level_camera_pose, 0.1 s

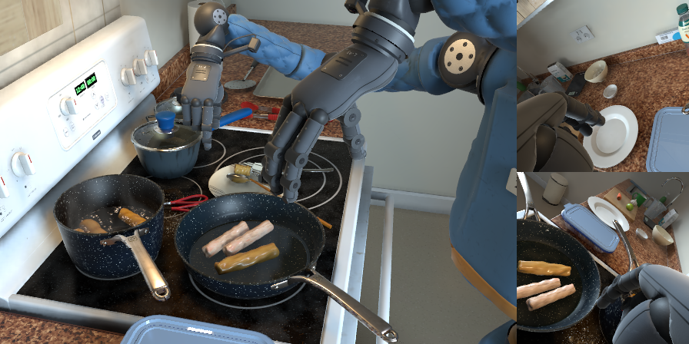R -96 500 1001, 1 100 0, -23 0 -97, 49, tips 17 2 124, 28 90 125, 6 44 75, -13 40 67. L 67 309 541, 0 100 0, 85 0 53, 96, tips 17 13 122, 29 -106 123, 6 -107 125, -18 -107 121. Camera 686, 0 51 86, 100 -1 0
R476625500501600500477500403049t500500500i500500500m500500500r500500500 L517577385500600500585500553096t500500500i500500500m500500500r500500500

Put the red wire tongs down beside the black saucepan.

R476625501501600500477500403049m500500499r500501500
